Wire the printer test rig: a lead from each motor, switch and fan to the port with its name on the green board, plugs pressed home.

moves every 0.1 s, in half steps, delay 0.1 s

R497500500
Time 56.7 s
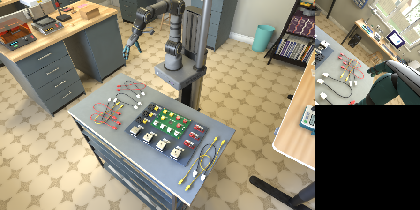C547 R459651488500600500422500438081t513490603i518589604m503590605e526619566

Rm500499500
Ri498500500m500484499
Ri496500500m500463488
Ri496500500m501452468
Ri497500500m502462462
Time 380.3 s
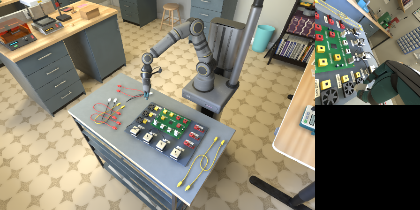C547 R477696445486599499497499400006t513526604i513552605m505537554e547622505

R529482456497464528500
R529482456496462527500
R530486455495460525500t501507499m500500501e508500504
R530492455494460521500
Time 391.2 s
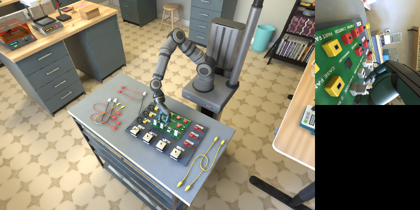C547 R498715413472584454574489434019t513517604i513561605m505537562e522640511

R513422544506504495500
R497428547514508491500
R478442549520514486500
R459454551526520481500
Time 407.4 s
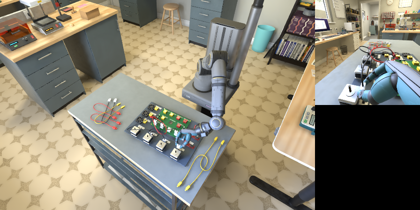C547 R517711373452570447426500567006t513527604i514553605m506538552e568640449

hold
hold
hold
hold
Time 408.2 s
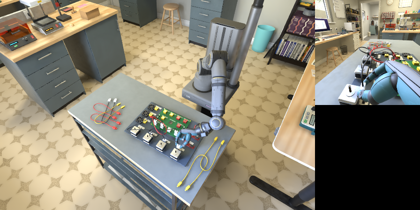C547 R517711373452570447426500567006t513527604i514553605m506538552e568640449

R498508501502508499500
R500516500502512499500
R500520500499514498500
R500520500
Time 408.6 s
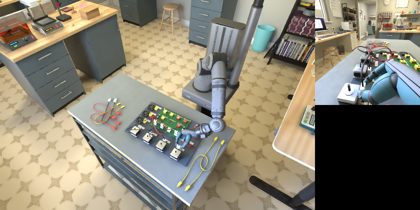C547 R517713373449570450430500571006t513527604i514553605m506538552e568642446

R498518501499506498500
R498512501
R498510501
hold
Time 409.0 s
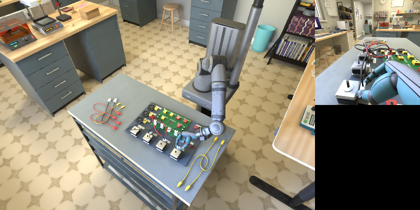C547 R517716374448570451432500573006t513527604i514553605m506538552e568644445

R497506500
hold
R497504500
hold
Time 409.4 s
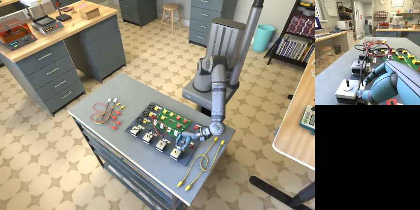C547 R517716374448570451432500573006t513527604i514553605m506538552e568644445

hold
hold
hold
hold
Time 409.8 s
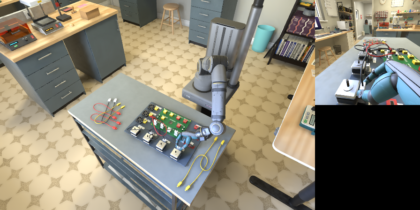C547 R517716374448570451432500573006t513527604i514553605m506538552e568644445

hold
hold
hold
hold
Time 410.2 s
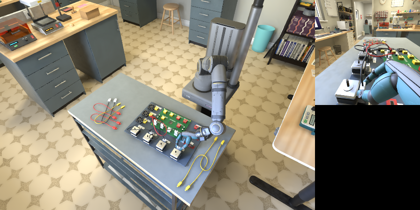C547 R517716374448570451432500573006t513527604i514553605m506538552e568644445

Rt501516495i502483494
Rt501522491i503477490
Rt502523491i504476490
Rt502523490
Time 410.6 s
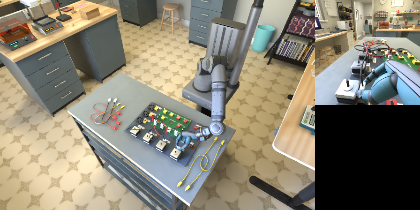C547 R517716374448570451432500573005t513527604i514552605m506538552e568644445

hold
hold
hold
hold
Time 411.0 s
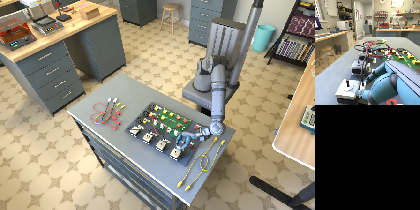C547 R517716374448570451432500573005t513527604i513552605m506538552e568644445

hold
R499504498
R500504497
R502504496
R503504495
R501504494
R497504497
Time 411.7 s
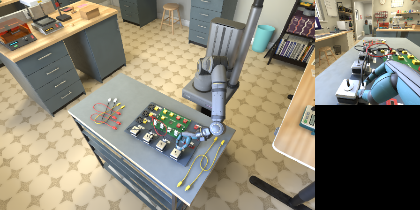C547 R517716373448570451432500573005t513528604i513552605m506538552e568645444

R493504498
R493502501t501522491i505475489
R491504502
R491504505
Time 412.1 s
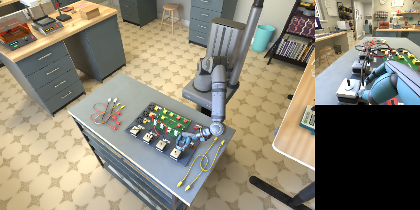C547 R517716373448570451432500573005t513528604i513552605m506538552e568645444

R492504506
R493504508
R495502507
R498502507
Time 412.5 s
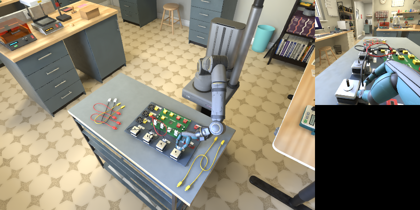C547 R517716374449570451431501573005t514526604i513551605m506538552e568644445

R500504503
R503504500
R503504497
R502502496
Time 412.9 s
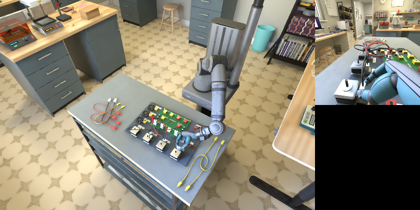C547 R517716374448570451432501573005t514526604i513551605m506538552e568644445

R497504497
R496504498
hold
R496502501
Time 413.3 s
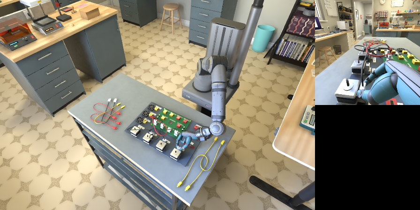C547 R517716374448570451432500573005t514527604i513551605m506538552e568644445

hold
R496504501
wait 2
R497506500503498500500
R497506500504498502500t499523490
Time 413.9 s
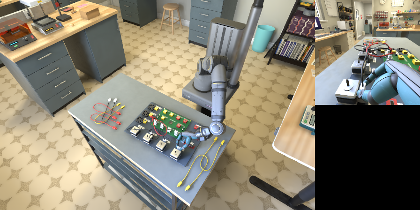C547 R517716374448570451432500573005t514526604i513551605m506538552e568644445

R497508500504496502500
R497508500504496502500
R497510500504496502500
R497510500504496502500
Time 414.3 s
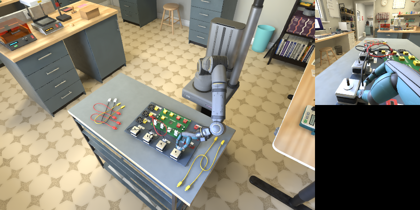C547 R517717373448570451430498571005t514526604i513551605m506538552e568645445

hold
hold
hold
Rt499527488i505474486
Rt499528488i505473486
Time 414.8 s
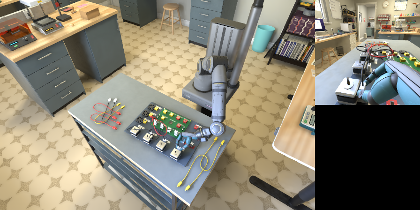C547 R517717373448570451429496570005t514526604i513551605m506538552e568645445

hold
hold
R497508500501498502500
R497510500
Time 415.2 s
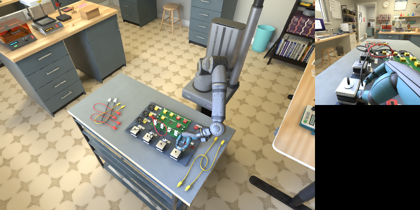C547 R517717373448570451429496570005t513526604i514550605m506538552e568645444

hold
R496512501t501529487
R496512501
R496514501
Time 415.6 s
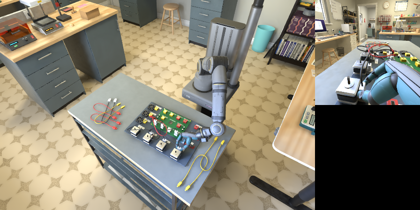C547 R517717373448570451429496570005t512526604i514550605m506538552e568645444

R496514501
R496514501
R497516500
R497516500
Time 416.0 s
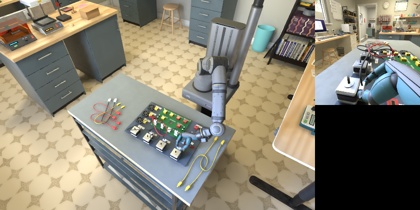C547 R517718373448570451429496570005t512526604i514550605m506538552e568645444

R497516500
hold
hold
R497500500500500500500
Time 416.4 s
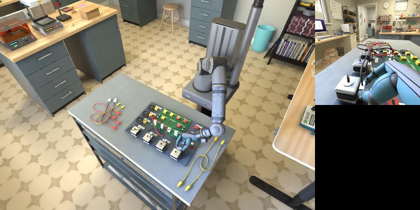C547 R517719373448570451429496570005t512526604i514550605m506538552e568646444

Rt503528488
hold
Rt504529487
R498500501
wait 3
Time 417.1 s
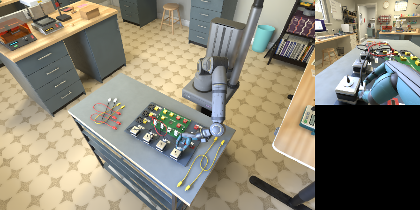C547 R517718373448570451429496570005t511526604i514550605m506538552e568645444

hold
Rt502516495i502486495
Rt500501500i500499500
R497500500t500499500i500501500
Rt499499500i499501500
Rt500498499i500502499
Rt500498500i500502500
Rt501492500i500509500m500499504
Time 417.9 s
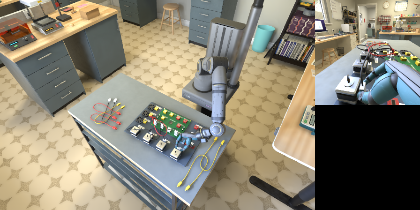C547 R517718373448570451429496570009t511524604i514553605m506538552e568645444

Ri499508500m500498506
Rt501495500m500499507
Rm500500505
Rm500501504
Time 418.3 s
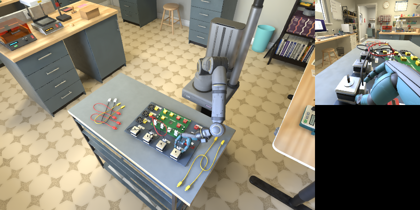C547 R517718373448570451429496570019t512517604i513561605m506536558e568645444

hold
R498500501m500500502
R500504503502500499500
R502500506
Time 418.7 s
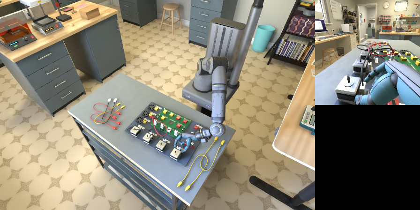C547 R517719373448570451429496570020t512517604i513561605m506537562e568645444

R509488511
R519468520
R531450532
R531438542503498497500
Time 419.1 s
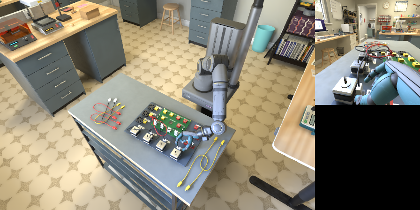C547 R519716375448570451428495570020t512517604i513561605m506536562e569643445

R522430549505498493500
R497430554513496487500
R467432558519494479500
R438444560527490473500
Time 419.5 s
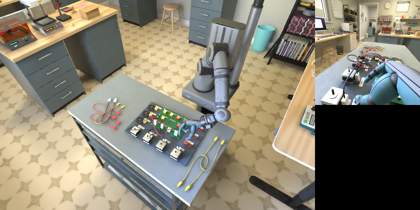C547 R523704384453575454427496568020t512517604i513561605m506536562e569633455

R425458561530488470500
R420472563531488472500
R418486564531488472500
R415492567533486474500
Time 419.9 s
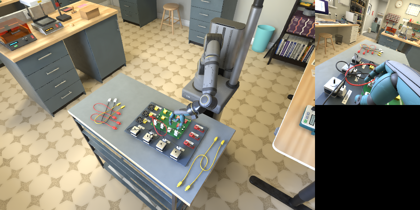C547 R509697397472590468421497561020t512517604i513561605m506536562e562626468

R412496569534486472500
R410498570534484475500
R407500576532484476500
R405500577531484478500
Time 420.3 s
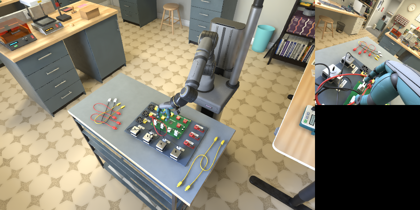C547 R496697408487598483416498554020t512517604i513561605m506536562e558625470

R402498579529484479500
R402500579526482481500
R401502581524482485500
R403508581521482488500e467512501
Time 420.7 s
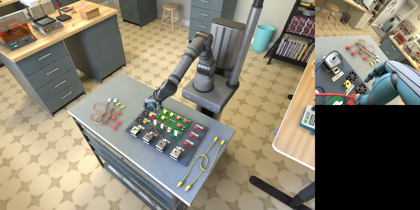C547 R479697422501600500411501545020t512517604i513561605m506536562e551626471

R403512581518482490500
R406514581514482491500
R405514583512482493500
R405516583511482494500
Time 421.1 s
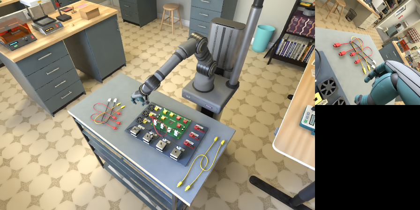C547 R462699437507599511406502535020t512517604i513561605m506536562e545629471

R405516580509482495500
R417514570506484498500
R437510556504488499500
R461506534503492500500
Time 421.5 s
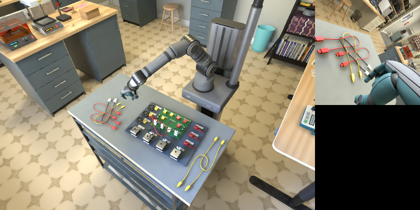C547 R446702451509598517403504526020t512517604i513561605m506536562e536632474

R481504518
R494502505500498500500
hold
hold
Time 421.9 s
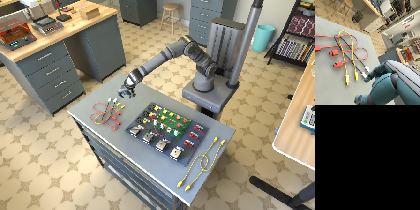C547 R443703454508598518403504523020t512517604i513561605m506536562e533634475

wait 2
B500499500
B500492500
B500479501
B500464501
R494500505 B500451501
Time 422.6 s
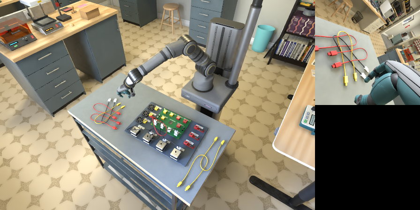C547 R439702457508598518403504523020t512517604i513561605m506536562e527634480

B500442501
B500437501
B500437501
B500441502
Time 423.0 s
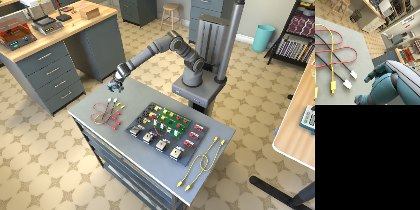C547 R420702472508598518403504522020t512517604i513561605m506536562e508634495

B501449502
B501460501
B500475500
hold
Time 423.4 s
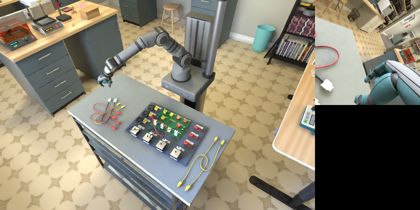C547 R406703482508598518403504522020t512517604i513561605m506536562e497634504

hold
hold
hold
hold
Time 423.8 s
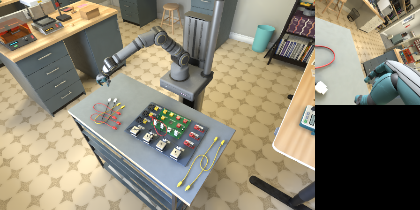C547 R405702483508598518403504522020t512517604i513561605m506536562e495634505

hold
R514496489499496498500
R532494472496488498500
R558488448495480497500
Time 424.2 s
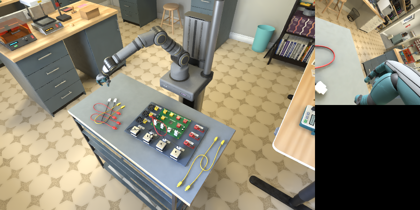C547 R405702483508598518402504522020t512517604i513561605m506536562e495633505

R579486432493472495500
R593484421493468495500
R596482415492466493500
R598482414494466492500
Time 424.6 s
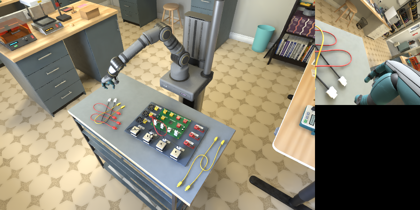C547 R418700473508598516400507506020t512517604i513561605m506536562e503628508

R598482414493466491500
R598484414493466491500
R598482414493466491500
R596482415494468489500
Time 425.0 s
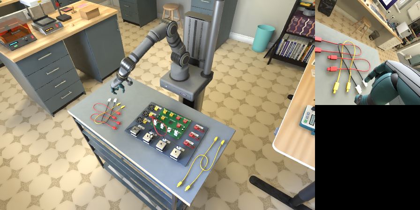C547 R435697457509599513402511485020t512517604i513561605m506536562e510624510

R596482415495468491500
R595484414497468490500
R597482413497466490500
R595484414496466488500
